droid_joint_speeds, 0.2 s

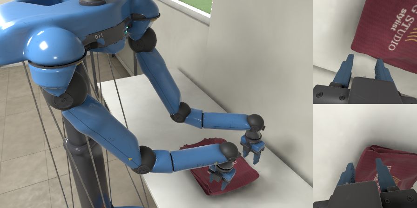R joints -36 28 67 9 -92 140, 492 122 165, -5 15 -99, -97 23 9, 46. L joints 10 23 76 -5 -90 -130, 598 328 174, 14 11 -98, -87 49 -6, 47. Torso joints 837. Base. Camera 546 -629 1050, -35 75 -56, 90 44 2

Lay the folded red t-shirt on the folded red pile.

[-0.07, -0.04, 0.13, -0.16, -0.18, -0.42, 0.48, 0.07, -0.13, 0.31, 0.03, -0.23, 0.11, 0.50, 0.000, 0.000, 0.000, 0.00]
